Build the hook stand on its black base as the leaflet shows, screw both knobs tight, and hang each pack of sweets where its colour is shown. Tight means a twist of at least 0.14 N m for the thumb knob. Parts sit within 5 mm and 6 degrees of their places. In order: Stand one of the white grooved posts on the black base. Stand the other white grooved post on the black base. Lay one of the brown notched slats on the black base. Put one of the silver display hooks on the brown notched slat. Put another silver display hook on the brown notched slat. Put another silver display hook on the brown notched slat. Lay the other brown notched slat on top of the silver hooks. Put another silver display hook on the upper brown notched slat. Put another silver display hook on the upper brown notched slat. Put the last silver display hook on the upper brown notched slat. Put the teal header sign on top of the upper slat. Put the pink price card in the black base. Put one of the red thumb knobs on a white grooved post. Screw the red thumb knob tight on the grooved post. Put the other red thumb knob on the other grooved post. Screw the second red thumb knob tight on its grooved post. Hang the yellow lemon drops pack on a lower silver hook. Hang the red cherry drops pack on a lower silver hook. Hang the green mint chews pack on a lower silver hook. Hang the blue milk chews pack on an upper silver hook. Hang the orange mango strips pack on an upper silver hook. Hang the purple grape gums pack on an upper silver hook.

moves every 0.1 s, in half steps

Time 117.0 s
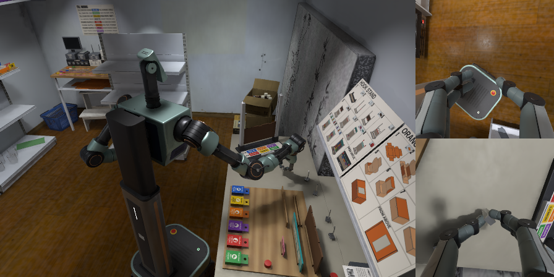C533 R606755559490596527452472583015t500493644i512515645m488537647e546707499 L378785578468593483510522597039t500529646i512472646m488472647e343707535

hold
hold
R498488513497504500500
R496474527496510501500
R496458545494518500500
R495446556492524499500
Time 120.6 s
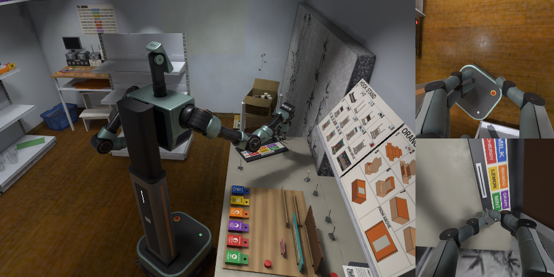C533 R608736610498598522477478595015t500494644i512515645m488537647e550702550 L381785607468593482510522597039t500529646i512472646m488472647e346707564

R475456566502514487500
R462440579496528485500
R455436580491542486500
R460436586490554488500
R472448584489558491500
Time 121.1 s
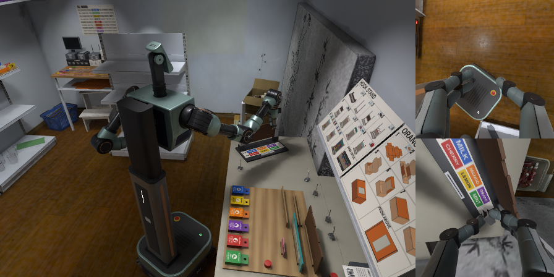C533 R600722630515598515504484599015t500494644i512515645m488537647e541698569 L381785607468593483510522597039t500529646i512472646m488472647e346707564

R486466570492546494500
R494482549495530497500
R498492528496516498500
R499496511499506498500
hold
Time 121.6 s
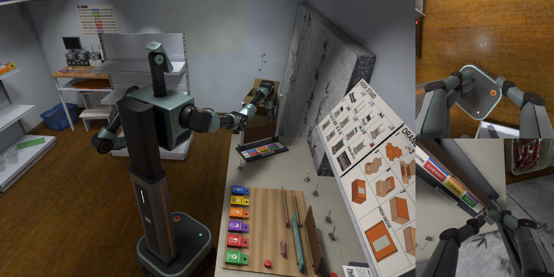C533 R599717642521598505529489595015t500494644i512515645m488537647e537687582 L381785607468593482510522597039t500529646i512472646m488472647e346707564

hold
hold
hold
R499502498
R500506497501500502500
R499510496
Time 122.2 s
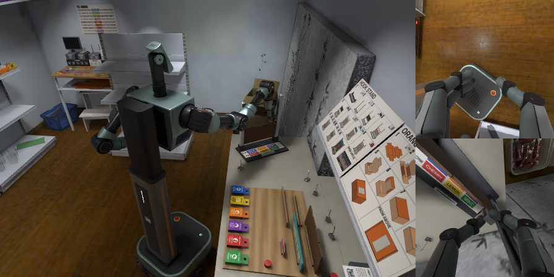C533 R599718642520598506529489595015t500494644i512515645m488537647e537688582 L381785607468593482510522597039t500529646i512472646m488472647e346707564

R502510496
R500508497
R500506497501500502500
R500508497
R500508497
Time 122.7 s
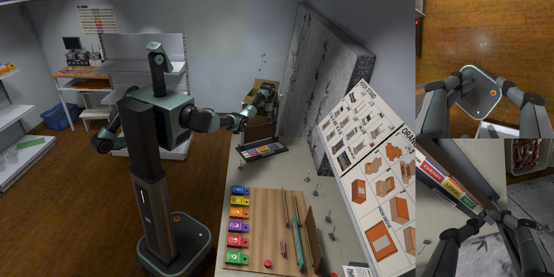C533 R599721641519598506529488595015t500494644i512515645m488537647e538689581 L381785607468593482510522597039t500529646i512472646m488472647e346707564

R497506500
R496502501
R497500503
R497500503
R498502501
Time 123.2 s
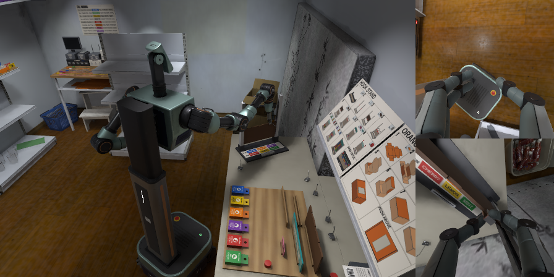C533 R599722642519598506529488595015t500494644i512515645m488537647e537689581 L381785607468593482510522597039t500529646i512472646m488472647e346707564

R499506498
R499508498
R499508498
R497508497
R497508497
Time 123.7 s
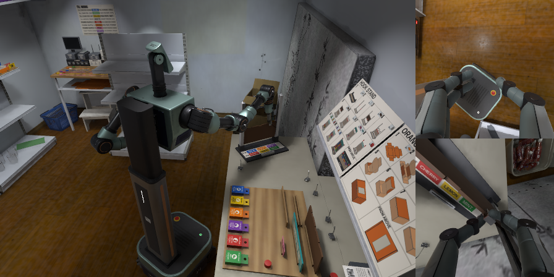C533 R599725642519598506529488595015t500494644i512515645m488537647e537690581 L381785607468593482510522597039t500529646i512472646m488472647e346707564

R499508498
R499508498
R499508498
R499508498
R499508498
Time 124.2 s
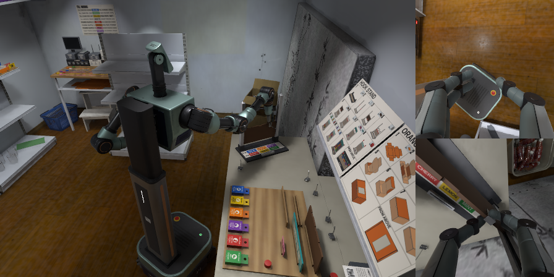C533 R599728642519598506529488595015t500494644i512515645m488537647e537691581 L381785607468593482510522597039t500529646i512472646m488472647e346707564

R500508497
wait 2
R499504498
hold
Rt500507497i500491497
Rt500502499i500497499
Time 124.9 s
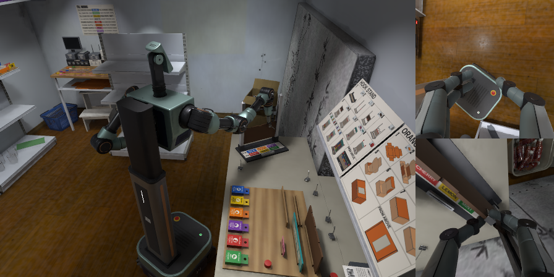C533 R599728642519598507529488595015t500494644i512515645m488537647e537691581 L381785607468593482510522597039t500529646i512472646m488472647e346707564

Rt500499500i500501500m500501500
Rt500498500i500502500m500503500
Rt500496500i500503500m500504500
Rt500496500i500504500m500505500
Rt500482501i500508501m500504500
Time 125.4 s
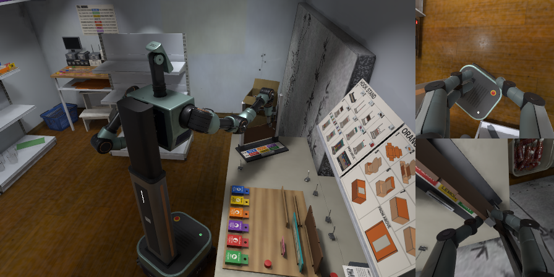C533 R599729642519598506529488595024t500489644i512520645m488541647e536691581 L381785607468593482510522597039t500529646i512472646m488472647e346707564

Rt500481501i500506501m500501500
Rt500486501m500497500
Rt500495500i500502501m500495500
Ri500502501m500493500
Rm500493500
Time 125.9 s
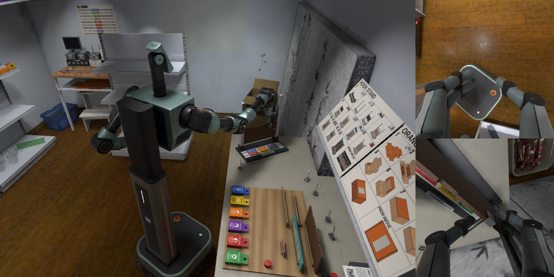C533 R599729642519598506529488595041t500473645i512525647m488537647e536691581 L381785607468593482510522597039t500529646i512472646m488472647e346707564

Rm500493499
Rm500493499
Rm500493500
Rm500494500
hold
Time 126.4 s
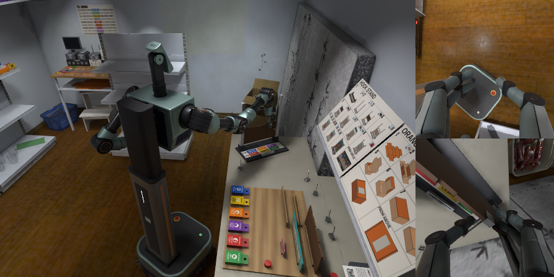C533 R599729642519598506529488595037t500473645i512526647m488528647e536691581 L381785607468593482510522597039t500529646i512472646m488472647e346707564

R499496498m500496500
R500494497m500496500
R499486496
R499474496
R499460496m500496499
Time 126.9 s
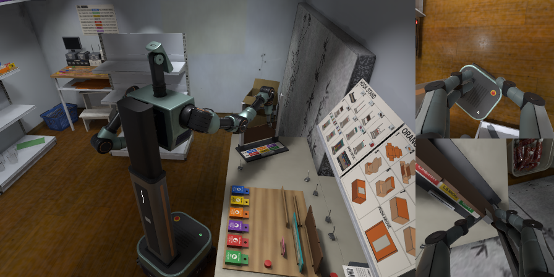C533 R599726642519598506529488595036t500473645i512526647m488527647e537691581 L381785607468593482510522597039t500529646i512472646m488472647e346707564

R500454497
R499460498m500499499
R497470500m500501500
R497484500m500502500
hold
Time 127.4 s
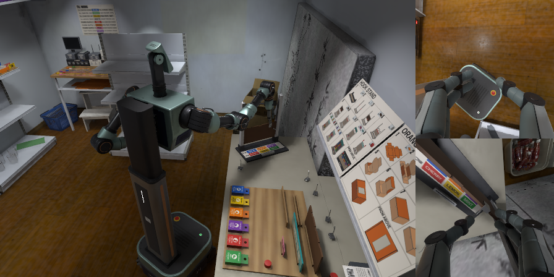C533 R599718642519598506529488595035t500473645i512526647m488525646e538687582 L381785607468593482510522597039t500529646i512472646m488472647e346707564

hold
R494492487512502498500
R487488472523504496500
R479500450525504492500
R474516438522504489500
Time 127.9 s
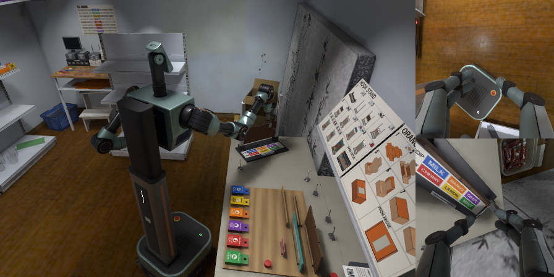C533 R596718635524595520531473591036t500473645i512526647m488526646e537699574 L381785607468593482510522597039t500529646i512472646m488472647e346707564

R469534426517506489500
R466550419514508488500
R460566413507508489500
R458572413501506492500
R453572419497504497500
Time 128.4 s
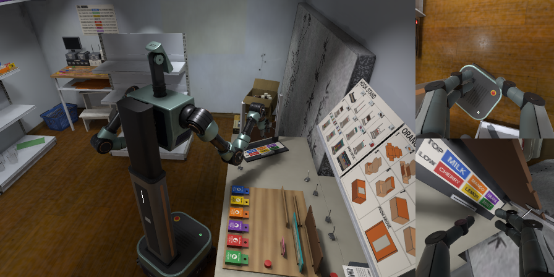C533 R586733614534590525533463587036t500473645i512526647m488526646e528722548 L381785607468593482510522597039t500529646i512472646m488472647e346707564

R448572426496502501500
R440566433494500508500
R439552444492498512500
R445538457492496512500
R460524474493496511500
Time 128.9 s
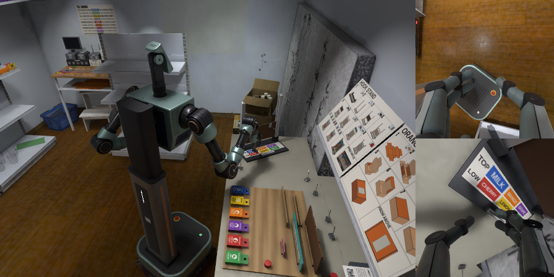C533 R571748599528594521534470589036t500473645i512526647m488526646e519729528 L381785607468593482510522597039t500529646i512472646m488472647e346707564

R474512485496496508500
hold
R499500498500500503500
hold
hold
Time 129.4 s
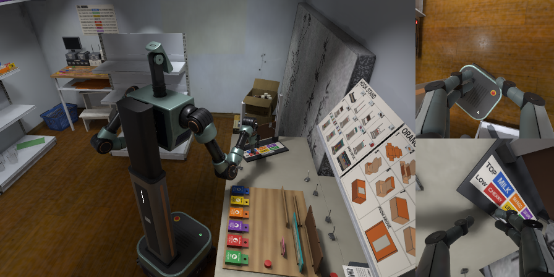C533 R569749598524595520534473590036t500473645i512526647m488526646e518729526 L381785607468593482510522597039t500529646i512472646m488472647e346707564

R497494500 L499496498
R497484500e498488501 L499486498e500486500
R499470498e498472501 L500472500e500472500
R500458500e500460500 L500458500e500460500
R499448498e503456503 L500450500e496456501
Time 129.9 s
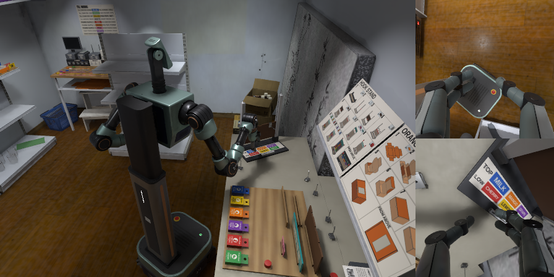C533 R569742598524595520534472590036t500473645i512526647m488526646e518724527 L381778607468593482510522597039t500529646i512472646m488472647e346702564

R499448498e503456503 L499448498e496454501
R500452500e501458502 L499452498e497456500
R500456500e501458502 L499456498e498458501
R500458500e498458501 L499460498e501460502
R499458498e500460500 L499460498e500460500
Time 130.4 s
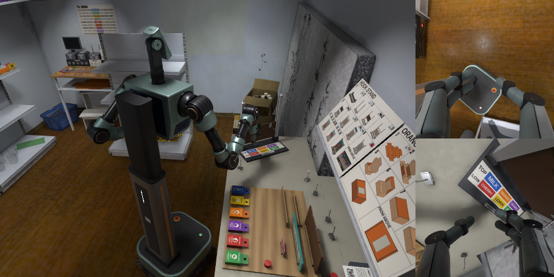C533 R569730598524595520534473590036t500473645i512526647m488526646e519713527 L381766607468593482510522597039t500529646i512472646m488472647e345690564

R499458498e500460500 L500460500e500460500
R499458498e500460500 L498458501e500460500
R499460498e497460500 L499460498e500460500
R499462498e497460500 L499462498e500460500
R500464500e497460500 L499464498e503460500
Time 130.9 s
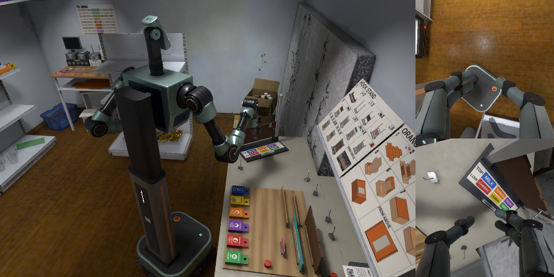C533 R569719598524595520534473590036t500473645i512526647m488526646e519702527 L381755607468593482510522597039t500529646i512472646m488472647e345679564

R500470500e493462498 L500472500e507464499
Re494476500 L500484500e504478499
hold
R499498498
hold
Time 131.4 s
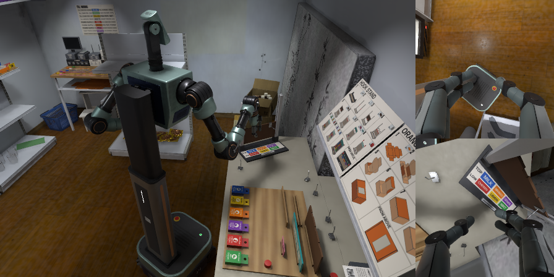C533 R569717598524595520534473590036t500473645i512526647m488526646e518697526 L381753607468593482510522597039t500529646i512472646m488472647e346674564

hold
R490508495
R483520489500498500500
R470534480503498500500
R460544471503496500500
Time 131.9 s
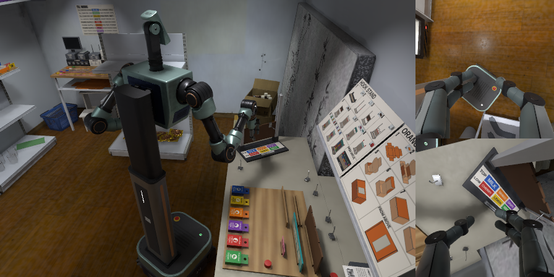C533 R565722596524595521533472590036t500473645i512526647m488526646e514698522 L381753607468593482510522597039t500529646i512472646m488472647e346674564

R448552463504496502500
R438558458505496503500
R430558452505496503500
R430550452505496503500
R432542453507496505500
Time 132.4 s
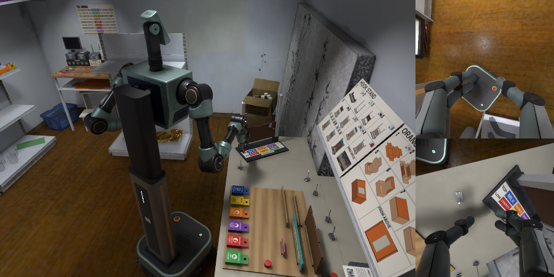C533 R548737584520594526530469590036t500473645i512526647m488526646e499698503 L381753607468593482510522597039t500529646i512472646m488472647e346674564

R437534456507496505500
R450524466
R465514477503498503500
R478506487
R492502494
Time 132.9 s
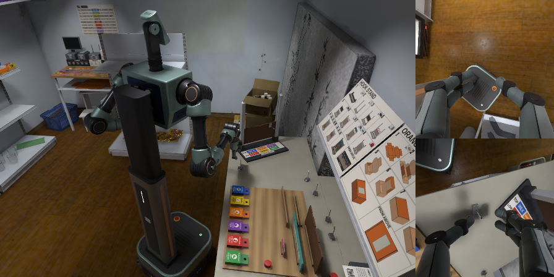C533 R537741577518594530529466589036t500473645i512526647m488526646e490694491 L381753607468593483510522597039t500529646i512472646m488472647e346674564

R497502497
hold
hold
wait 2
R501498502
R501500502
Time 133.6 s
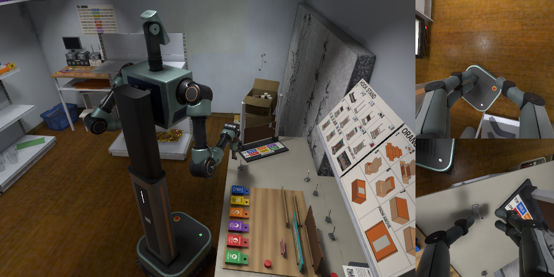C533 R537742577517594530529466589036t500473645i512526647m488526646e489694490 L381753607468593483510522597039t500529646i512472646m488472647e346674564

R501500502
hold
hold
hold
R503508513
R508518528
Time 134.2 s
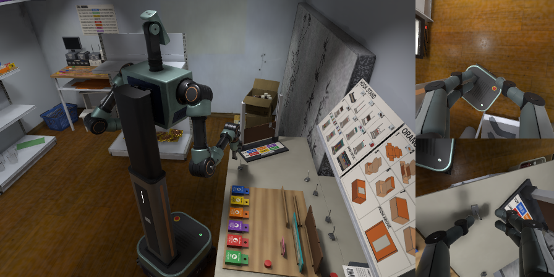C533 R538743579517594530529466590036t500473645i512526647m488526646e489695492 L381753607468593483510522597039t500529646i512472646m488472647e346674564

R512532539500498500500
R515542540
R518548524
R522546505
R528530492
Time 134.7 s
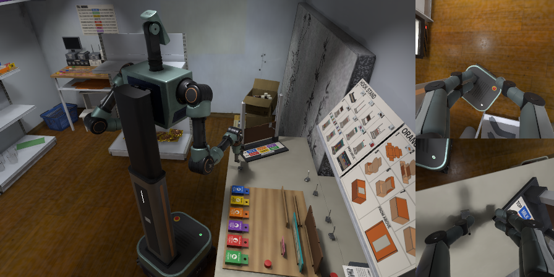C533 R543755585517594529529467590036t500473645i512526647m488526646e487699502 L381753607468593482510522597039t500529646i512472646m488472647e346674564

R532514489
R534506487
R532506489
R533506490
R532506491
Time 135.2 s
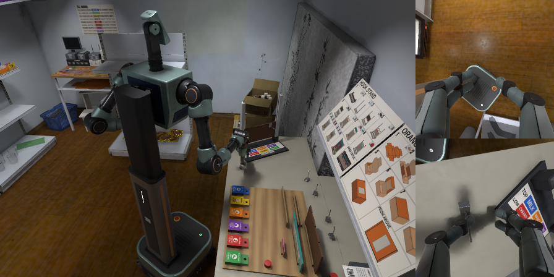C533 R552757582517594530529466590036t500473645i512526647m488526646e497697499 L381753607468593483510522597039t500529646i512472646m488472647e346674564

R531508490
R528512487
R528514484
R523512483500498500500
R512494490500492500500
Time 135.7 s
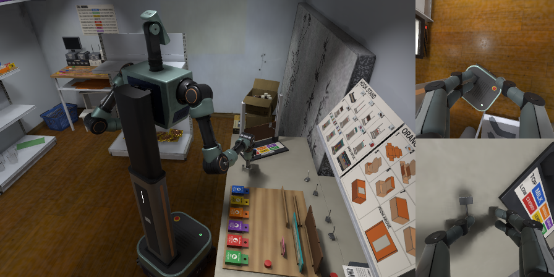C533 R559760578517594530528467590036t500473645i512526647m488526646e504694496 L381753607468593483510522597039t500529646i512472646m488472647e346674564

R499474496500482503500
R495472497498468507500
R496480493495456510500
R501486492496450511500
R502486493496450511500
